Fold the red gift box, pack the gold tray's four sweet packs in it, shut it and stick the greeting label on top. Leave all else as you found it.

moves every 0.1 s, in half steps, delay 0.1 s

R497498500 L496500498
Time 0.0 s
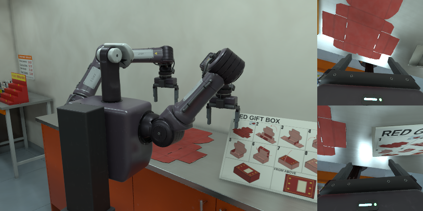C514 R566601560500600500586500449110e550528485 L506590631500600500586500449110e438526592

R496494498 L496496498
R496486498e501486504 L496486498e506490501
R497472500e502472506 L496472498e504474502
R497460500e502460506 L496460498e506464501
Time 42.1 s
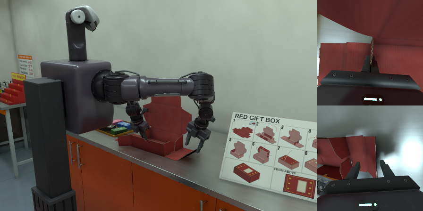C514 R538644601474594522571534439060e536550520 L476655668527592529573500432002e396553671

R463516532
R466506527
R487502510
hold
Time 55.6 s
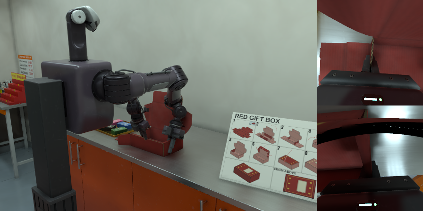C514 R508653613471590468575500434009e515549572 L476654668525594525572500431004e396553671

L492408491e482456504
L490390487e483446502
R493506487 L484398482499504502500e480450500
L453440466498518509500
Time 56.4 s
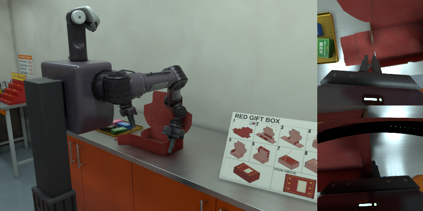C514 R508652613471590467575500434009e514549572 L457630655521596520551506414012e382540673

L404510438498542519500
L411526441501540516500
L426546452506534512500
L461572475512520501500e505534504
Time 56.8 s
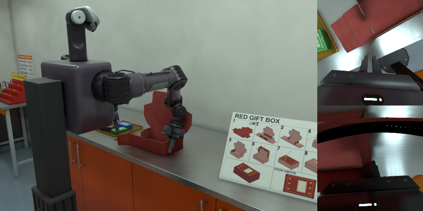C514 R508652613471590467575500434009e514549572 L437635643515598515521512403012e371541672

L497590500515508491500e512546504
L531576535514502488500e514538505
L555550563509500489500e507520501
L562526571493500487500
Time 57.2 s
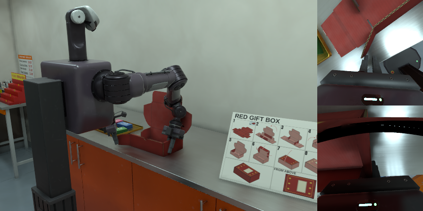C514 R508652613471590467575500434009e514549572 L439651647521595523516520403012e373549673

L560510567475504483500
L564498552460506487500
L570492534451508498500
L579488509458506518500
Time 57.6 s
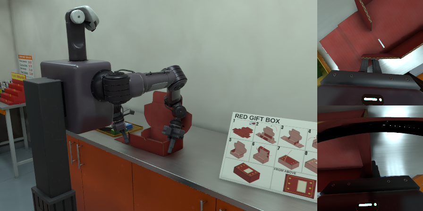C514 R508652613471590467575500434009e514549572 L452653659530596502514498401012e367551672

L580488481473504538500e661486501
L574490451488502541500e671486486
L558498429501502538500
L529504421501502534500
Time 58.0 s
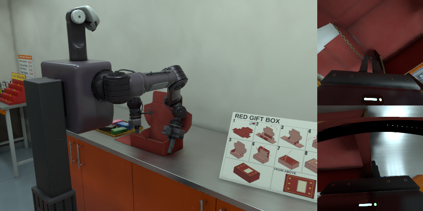C514 R508652613471590467575500434009e515549572 L468652654504599484514484402011e395548672

L505506425498502529500
L496504454498500519500
hold
L497500498500500500500
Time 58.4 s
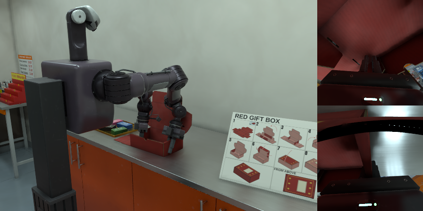C514 R508652613471590467576500435009e514549572 L470653642486598484516486402011e414550665

L496500505500500497500
L495496542501500483500
L489492580503498467500e409484538
L462490585503496457500e363480543
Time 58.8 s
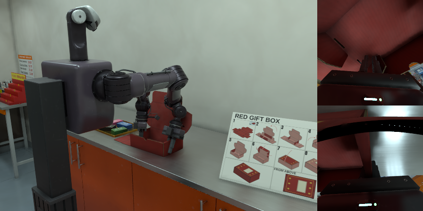C514 R508652613471590467576501435009e514549572 L470653648495599485514486402012e410550667

L436488569502496451500e329486531
L434484550505486471500e362496514
L446482534509468507500
L456486527512458530500
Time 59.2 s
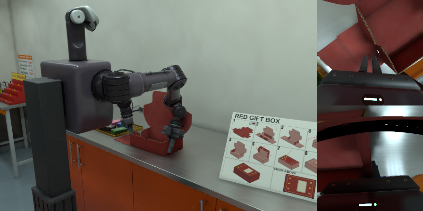C514 R507652613471590467575500434009e514549572 L457650662520597489520485403012e379547673

L462484523513456535500
L471486518511466529500
L485494509505484514500
L494498501
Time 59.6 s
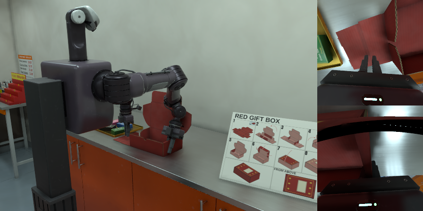C514 R507652613471590467576501435009e514549572 L450647667501600500547500412012e383544673

hold
hold
hold
hold
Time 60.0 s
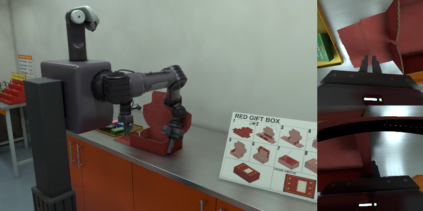C514 R507652613471590467576500435009e514549572 L449647667500600500547500412012e383544673

L502500494
hold
L501498496
hold
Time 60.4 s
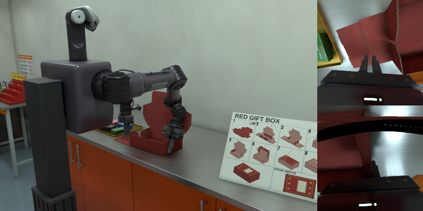C514 R507652613471590467576500435009e514549572 L449647666500600500547500412012e384544673

hold
L486498535497474498540
L472500569492450494540
L469520569492450494540e462514501
L476540550495464496540
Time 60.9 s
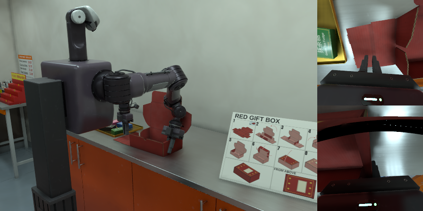C514 R507652613471590467576501435009e514549572 L447647674503600497563496422012e378546673

L492542524498480499540
L500532503500494500539
L502516497
L497510500
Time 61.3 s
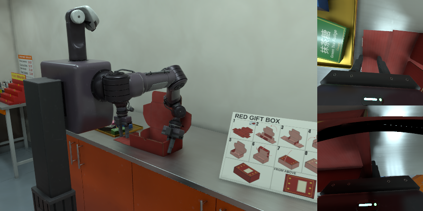C514 R507653613471590468576501435009e515549572 L444655680505600495575493434048e376549673

L504508495500500500500
L509508489
L505508494
L505504494
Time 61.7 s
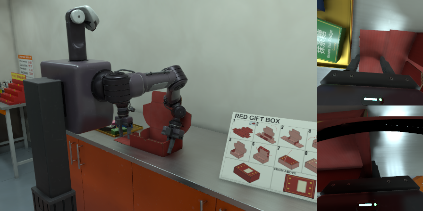C514 R507653613472591468576501435009e515549572 L445655680505600496575494434060e378549673

L505496494496500495500
L506486492495500491500
L507474491490500487500
L507464491488500486500
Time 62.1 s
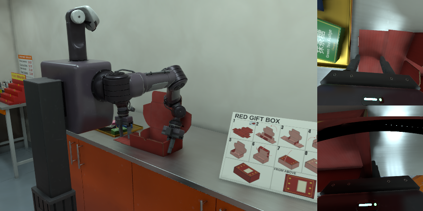C514 R507652613471590467576500435009e514549572 L446654679507600494575491435060e376549673

L509458489488502486500
L514454485488502486500
L520454478487500487500e487490497
L527456475487500487500e493488499
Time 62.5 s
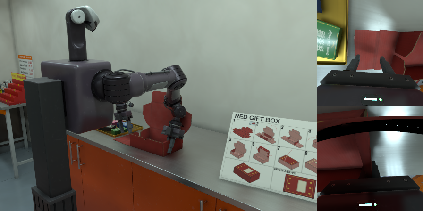C514 R507652613471590467576500435009e514549572 L448645677517597485573477436060e369548672

L533464470488500486500e494494501
L537470465488500486500
L538478464485500483500
L533488467485500483500
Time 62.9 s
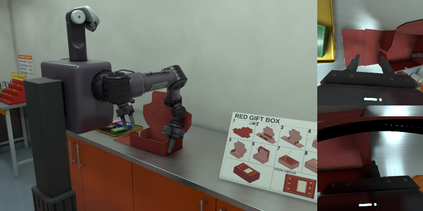C514 R508652613471590467576500435009e514549572 L455637671527593476570464439060e367546672

L497500498495500496500
L459508534508500509500
L442520549513500513500
L444532545510500510500e494496498
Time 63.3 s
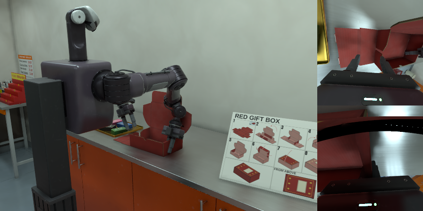C514 R508652613471590467576500435009e514549572 L454637671530591473569459440060e364548672

L457540535505500506500
L478538518
L511530489
L537518465
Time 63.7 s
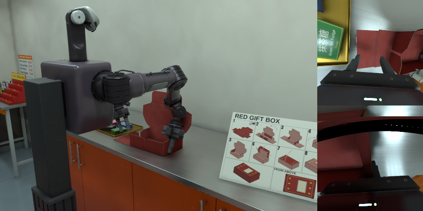C514 R507652613471590467576500435009e514549572 L445645680526594477570465438060e363548671

L532506469
hold
hold
hold
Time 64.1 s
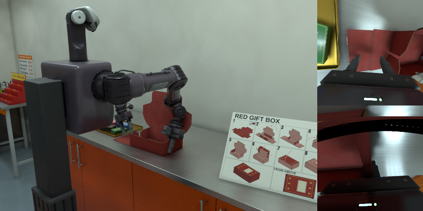C514 R508652613471590467576501435009e514549572 L451648675526594477571466438060e367550672

hold
hold
L501498498
hold
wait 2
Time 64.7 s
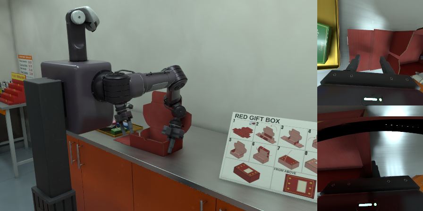C514 R508652613471590467576500435009e514549572 L450648675526594477571466438060e367550672

L500478497
L500462497
L500472497
hold
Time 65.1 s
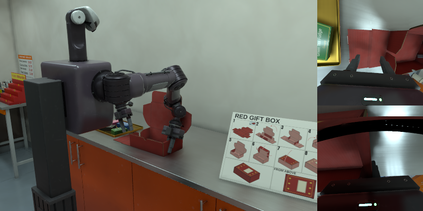C514 R508652613471590467576500435009e514549572 L450643675526594478570466438060e366548672

hold
L474530520520498523500
L452558539537498544500e570490511
L466558527528500532500e566500506
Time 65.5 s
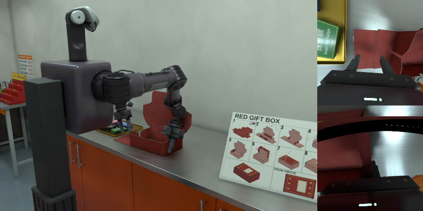C514 R507652613471590467576500435009e514549572 L446647678515598487574480436060e368548672

L491548508e536518503
L496532499503500502500e518514504
L500510497e512504501
L506504492
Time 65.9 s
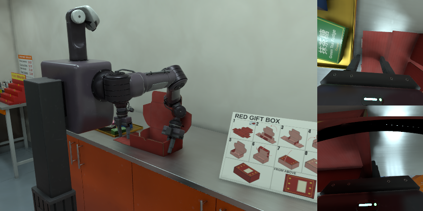C514 R508652613471590467576500435009e514549572 L444655681506600495575493435060e376549673

L514502485
L514502485
L509498489
L507490491496500495500
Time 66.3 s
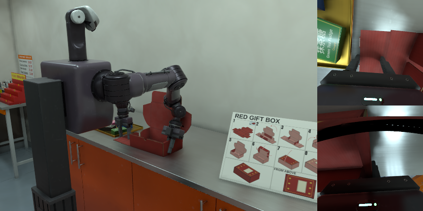C514 R508653613472590467576500435009e514549572 L445656680505600496576494435061e378549673

L509480492493500492500
L510470490491502488500
L513462487488502486500
L518456484485500483500
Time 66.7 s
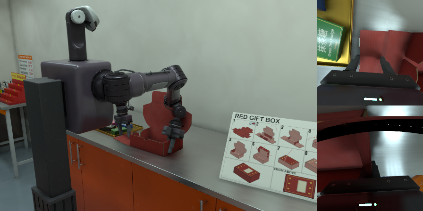C514 R508652613472590467576500435009e514549572 L445651679510599492575487435062e374548673

L523452480485500483500
L528452474486502482500
L535454469486502482500
L542462462485500483500
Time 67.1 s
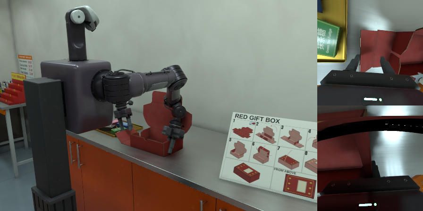C514 R508653613472590467576500435009e514549572 L449642676520596483573473437061e368547672

L543470460485500483500
L541480461483502482500e502500501
L534486466483500482500e501502498
L500496497495500494500e493504499
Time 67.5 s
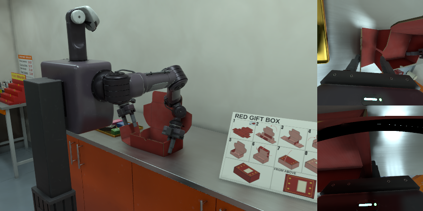C514 R508653613472590467576500434009e515549572 L458636669531591472569458440061e366547672

L461508531507500508500e491500498
L443522547511500511500e490498497
L443532547510500510500
L456538537507500508500
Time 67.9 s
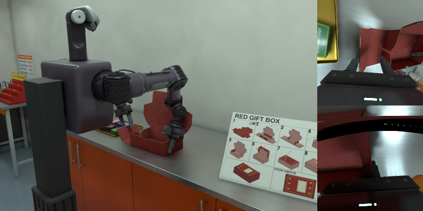C514 R508652613471590467575500434009e515549572 L450640675528593476570463439060e364547671

L478540518
L511530489
L537518465
L531506471
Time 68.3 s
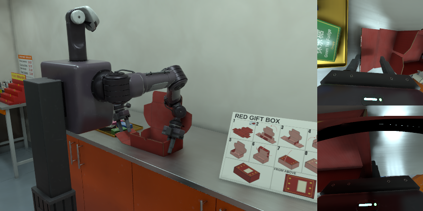C514 R508652613471590467575500434009e515549572 L448647677525594478571466438061e364549671

L516500482
hold
hold
hold
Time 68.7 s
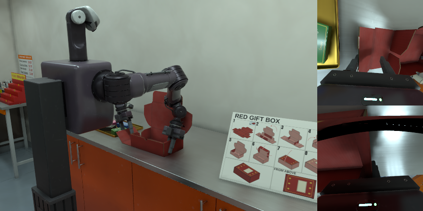C514 R508652613472590467575500434009e515549572 L451647675525594478571466438060e367550672

L500498497500500500460
L500498497500500500460
L500498497500500500460
hold
L501500498500500500460
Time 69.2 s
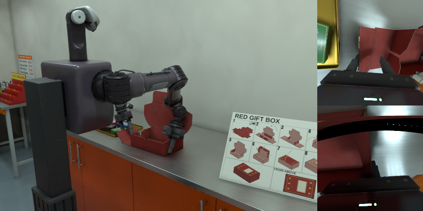C514 R508652613471590467575500434009e515549572 L450647675525594478571466438052e367550672

L502500497500500500462
hold
hold
hold
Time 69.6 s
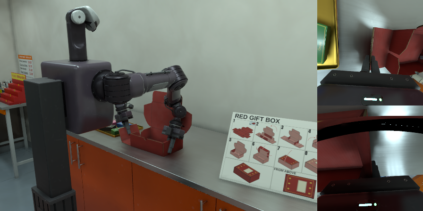C514 R508652613471590468575500434009e515549572 L451647674526594477570465438003e367550672

hold
L497494500503498502500
L498480499507498508500
L504464495510500513500
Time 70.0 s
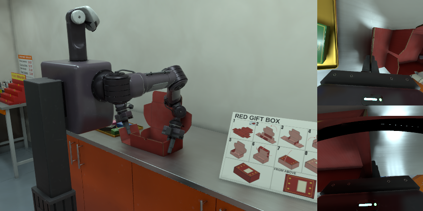C514 R508652613471590468575500434009e515549572 L451647674526594477571465438002e367550672

L513452490513500515500e540468503
L520448480516500518500
L531448473518500519500
L540452465518500519500
